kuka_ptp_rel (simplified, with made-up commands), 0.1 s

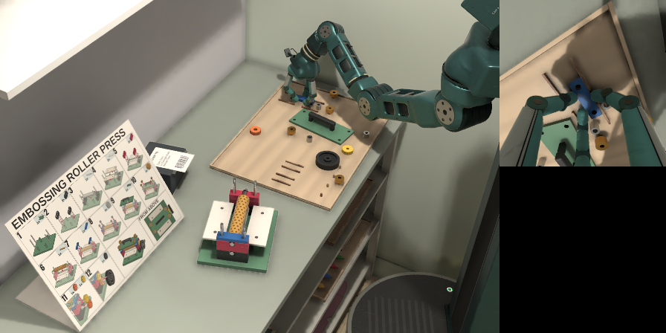R joints 55 54 65 35 -96 128, 463 -433 22, 0 0 -100, -99 -15 0, 24, tips 0 -18 151, 20 12 152, -16 9 151. Torso joints 497. Base. Camera 451 1415 1303, 7 -76 -65, -99 -10 1

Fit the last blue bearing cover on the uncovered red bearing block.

PTP_REL {A1 0.01, A2 0.17, A3 0.38, A4 0.05, A5 -0.43, A6 0.30}
GRIP(9.1)
